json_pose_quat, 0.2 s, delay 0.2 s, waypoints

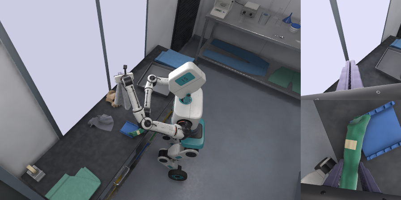R 363 98 20, 5 4 -100, 62 -78 0, 44. L 591 -57 506, 42 -74 -53, -86 -50 1, 3. Base. Camera 231 1050 1639, 6 -62 -78, -98 -17 6
{"right": {"position": [0.363, 0.098, 0.020], "rotation": [0.012, -0.943, -0.331, -0.031], "gripper": 0.044}, "left": {"position": [0.591, -0.057, 0.506], "rotation": [0.244, 0.759, -0.435, 0.419], "gripper": 0.003}, "base": [0.000, 0.000, 0.000]}

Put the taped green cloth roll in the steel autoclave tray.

{"right": {"position": [0.365, 0.093, 0.034], "rotation": [0.013, -0.943, -0.332, -0.036], "gripper": 0.040}, "left": {"position": [0.590, -0.056, 0.506], "gripper": 0.000}}
